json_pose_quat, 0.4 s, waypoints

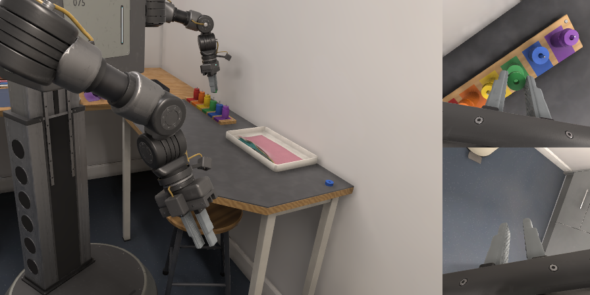R 608 -178 91, 52 5 -85, 84 10 53, 21. L 49 743 115, 25 6 -97, 25 -97 0, 25. Base. Camera 918 -718 563, -44 81 -40, 85 51 10
{"right": {"position": [0.608, -0.178, 0.091], "rotation": [0.184, 0.641, 0.717, 0.203], "gripper": 0.021}, "left": {"position": [0.049, 0.743, 0.115], "rotation": [0.015, -0.984, -0.126, -0.129], "gripper": 0.025}, "base": [0.000, 0.000, 0.000]}

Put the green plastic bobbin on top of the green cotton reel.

{"right": {"position": [0.608, -0.178, 0.090]}, "left": {"position": [0.050, 0.742, 0.096], "gripper": 0.015}}
